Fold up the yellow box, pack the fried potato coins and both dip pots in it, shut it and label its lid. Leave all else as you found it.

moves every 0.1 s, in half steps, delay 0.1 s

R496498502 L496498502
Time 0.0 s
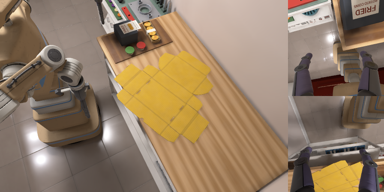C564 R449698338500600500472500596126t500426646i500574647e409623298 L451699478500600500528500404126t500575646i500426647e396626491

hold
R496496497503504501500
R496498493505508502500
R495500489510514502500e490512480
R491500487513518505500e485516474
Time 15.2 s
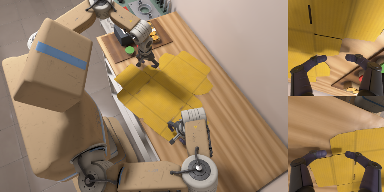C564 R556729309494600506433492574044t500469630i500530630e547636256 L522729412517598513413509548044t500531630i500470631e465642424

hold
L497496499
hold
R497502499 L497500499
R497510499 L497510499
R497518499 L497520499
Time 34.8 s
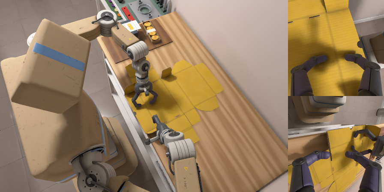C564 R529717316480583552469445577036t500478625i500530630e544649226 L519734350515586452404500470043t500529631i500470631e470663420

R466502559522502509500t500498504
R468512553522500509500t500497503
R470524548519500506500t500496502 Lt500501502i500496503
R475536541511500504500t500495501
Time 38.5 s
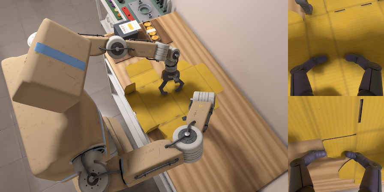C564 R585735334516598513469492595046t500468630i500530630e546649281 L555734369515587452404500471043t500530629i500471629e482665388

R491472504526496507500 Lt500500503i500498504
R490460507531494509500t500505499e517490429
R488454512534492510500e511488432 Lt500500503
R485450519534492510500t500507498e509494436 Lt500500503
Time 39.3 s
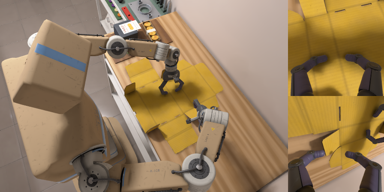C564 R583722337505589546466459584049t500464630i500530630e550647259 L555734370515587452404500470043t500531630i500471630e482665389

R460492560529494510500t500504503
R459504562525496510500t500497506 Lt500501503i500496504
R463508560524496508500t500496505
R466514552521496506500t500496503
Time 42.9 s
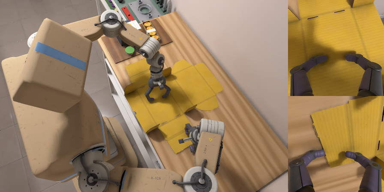C564 R572732305496598517476483596049t500465632i500530630e550647248 L536734359515586452405501470045t500531630i500470630e475656412

R488454512536500509500t500508497 Li500501503
R486454518535500507500t500510497e485502447
R485456523533500508500
R483460528530500507500t500511497
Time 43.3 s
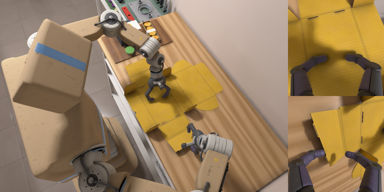C564 R571724306491592538478461589049t500464631i500530630e547648235 L536734359515586452405501470044t500531630i500470630e475656412

R482468531526500507500t500511498
R481474534517498503500 Lt500500503
R482474536503500501500
R481468538495500498500t500500502
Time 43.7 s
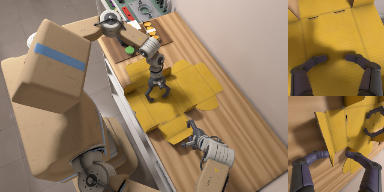C564 R568717311487584552480446582037t500476627i500530630e545649230 L536734359516586452405501470044t500530630i500470630e475656412

R479458539495500498500t500498503 Li500500503
R478452533495500498500t500495502
R477448536t500494501
R476452538500500500500
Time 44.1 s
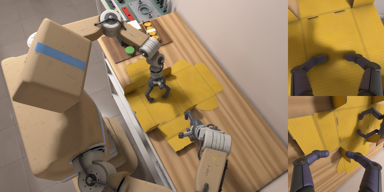C564 R565711318488586549479449584038t500475629i500530630e547645236 L536734359515586452405500470044t500530630i500470631e475656412

R477458536t500497500
R485458523498500501500 L493500504504508500500t500501503
R498452501493500499500 L486458516513524496500e502450490
R513448476488500497500 L476420536519540493500e493412495
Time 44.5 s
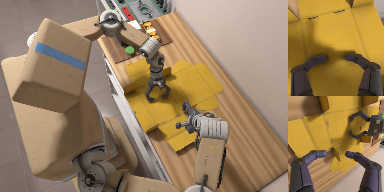C564 R561701325488587548479450584044t500470630i500530630e547640241 L536734359515587453404501472043t500530631i500470632e475656412

R518448460481498494500e485442519 L462400563522546489500t500500499i500500499e475402508
R507466472479506499500e485446532 L450410585522548489500t500500498i500500498
R479494521481522511500e497472553 L442422600522548491500t500500497
R451530564485538525500e513510567 L438438606522548491500t500500498i500500498
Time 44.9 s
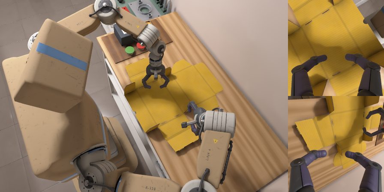C564 R564692319490592539479460589044t500469630i500530630e544630244 L530717371508592463400510502044t500531632i500470632e470638414

R441554580490544529500e519534571 L439454608522548491500i500500499
R441570580490546529500e519548571 L440470609524548490500
R443576575492544529500e515554568 L447504601525546492500
R446580571492544529500 L458532592525548492500e480500523
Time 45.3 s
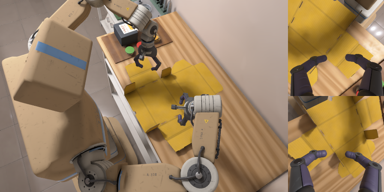C564 R555700331484593534508467594044t500469630i500530630e547634258 L519708390505596474406514532044t500531630i500470631e459624420

R450582567493546530500 L472554578525548492500e496526524
R457580561493546530500 L482562562522542491500e504538522
R464578549492546529500 L490560547515530495500e508544521
R471574536492546529500 L493546532510518497500e508540516
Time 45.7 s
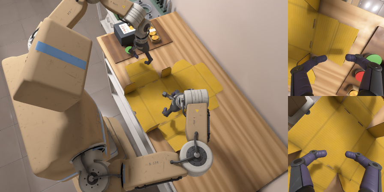C564 R544719347474590534547481586044t500469630i500530630e549647270 L512718410505599490425511565044t500531630i500470631e456627426

R482564522492546529500 L498522514e508526507
R487556511493540526500
R495540503497522512500
R497526499
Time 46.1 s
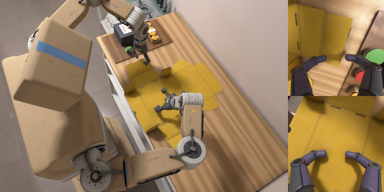C564 R540733353467587537574499568044t500469630i500530630e548659275 L511724415506600494431509571044t500531630i500470631e456632429

hold
Ri500501502
Rt500500502
Rt500501503i500501503
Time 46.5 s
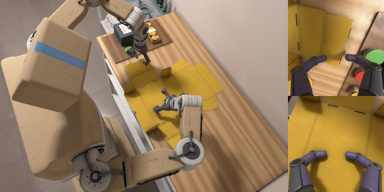C564 R539734353467586538576499565044t500469628i500530629e548661275 L511724414506600494430509571044t500531630i500470631e457632428

hold
Ri500501504
Rt500501504
L501496497
Ri500502504
hold
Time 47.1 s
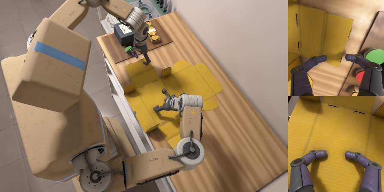C564 R539734353467586538576500565043t500469630i500529630e548661275 L511724414506600494430509571044t500531630i500470631e457632428

hold
R498498496 L501460470490478503500
R497474495500498500500i500503503 L506422439480456505500
R498434487510492497500 L516406414475444508500
R499400476522484494500t500500499i500500499 L525420401476444510500
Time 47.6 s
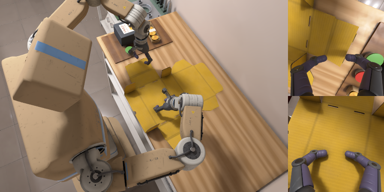C564 R540733353467587538576500565043t500470632i500530632e549660274 L512719411506599490424511564044t500531630i500470631e456630428

R500390455526480494500t500499498i500499498 L539452389474444510500
R503396438526480494500 L552488383473444509500e550528460
R504408427526480494500 L556518390473444509500e550544465
R506416417526480494500 L556530395475442508500
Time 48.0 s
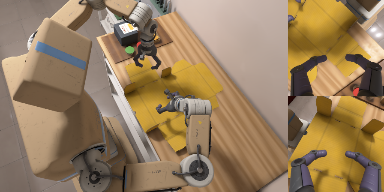C564 R540712346466581547567486573044t500469631i500530631e551653259 L521707387507596473403513522044t500531630i500470631e463630421

R504426409524480495500 L549536405474444506500
R504432403524478495500 L546538411474444506500
R504438400526478494500 L539538421474442506500
R504446404524480495500 L533534435476446505500
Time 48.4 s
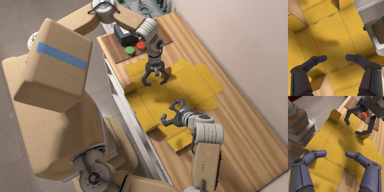C564 R542697328463573557556469577045t500469630i500530631e548650236 L532713366514591461402507480044t500531630i500470631e471642415

R502466437516486497500 L520522459484464503500
R498486477
hold
hold
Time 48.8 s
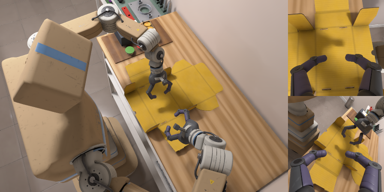C564 R543690314460567562548458577045t500469630i500530631e543650223 L537718356522587455411499455044t500531630i500470631e473650414

hold
hold
L496498500
L495498503
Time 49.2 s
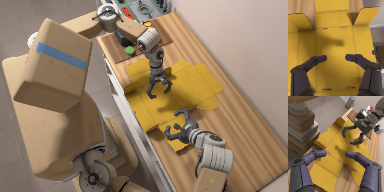C564 R543690314459567561548458577045t500469630i500530631e543650223 L537718357522587455410500455044t500531630i500470631e473651414

L495498503
hold
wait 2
Lt500505506i500495506
Lt500518514i500481514
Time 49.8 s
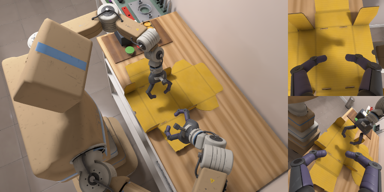C564 R543690315459567561548458578045t500469630i500530631e543650223 L537718357522587455410500455044t500531630i500470631e473651415

Lt500529517i500466516
Lt500535510i500463510
Lt500523504
Lt500515499i500488499
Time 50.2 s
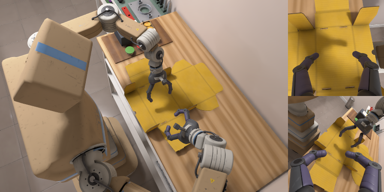C564 R543690315459567561548458578045t500469630i500530631e543650223 L537718357522587455410500455105t500559647i500438647e473651415

hold
hold
hold
Rt500491504i500509505
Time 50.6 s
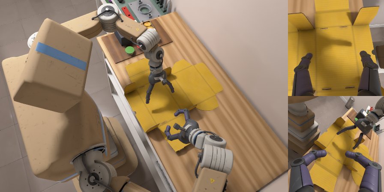C564 R543690315459567561548458578045t500469630i500530631e543650223 L537718357522587455410500456126t500574646i500427647e473651415

Rt500468509i500533511
Rt500445503i500557504
Rt500444493i500560493
Rt500462489i500540489
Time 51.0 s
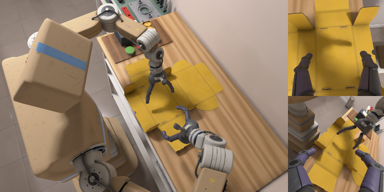C564 R543690315459567561548458578126t500428639i500571642e543650223 L537718357522587455410500455126t500574646i500426646e473651415

Rt500481490i500521489
Rt500492495
hold
R496498500501502502500t500506506i500493504 Lt500495500i500506500
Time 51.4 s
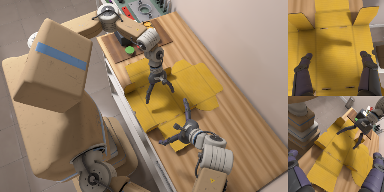C564 R543690315459567561548458578126t500399627i500601629e543650223 L537718357522587455410500455126t500574646i500426646e473651415

R490508503503506510500t500512510i500487508 L496504500t500488500i500512500
R482522504503512516500t500512510i500487509 L496510500i500512500
R479528508503514521500t500513510i500488508 L496512502t500490500i500511500
R479530508504516522500t500512508i500487508 L496512502t500493500i500511500
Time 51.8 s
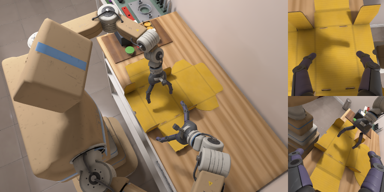C564 R541693315457563565555461574126t500410636i500590637e542653221 L537720357522587455410500456108t500563646i500438647e473651415

R480530510504516522500t500513508i500486508 L496512502t500494500i500510500
R480530510506516522500t500511505i500488506 L496512502t500495500i500505500
R481530511506516522500t500505502i500490504 L496510502t500494500i500503500
R483530511506516522500t500499500i500498502 L497510499t500501500i500507500
